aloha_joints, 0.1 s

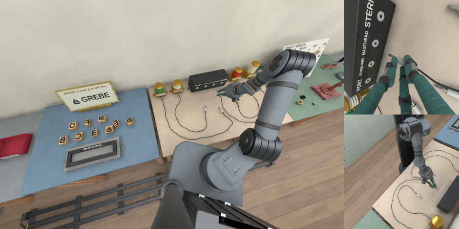R joints 42 -39 47 116 -53 -24 -117, 644 -45 64, 46 28 -85, 8 -96 -27, 19. Torso joints 801. Base. Camera 1 184 795, 45 11 -89, 24 -97 0
[0.737, -0.673, 0.826, 2.033, -0.923, -0.422, -2.037, 0.15, 0.801, 0.000, 0.000, 0.000]

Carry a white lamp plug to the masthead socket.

[0.708, -0.659, 0.848, 1.989, -0.913, -0.394, -2.010, 0.00, 0.801, 0.000, 0.000, 0.000]
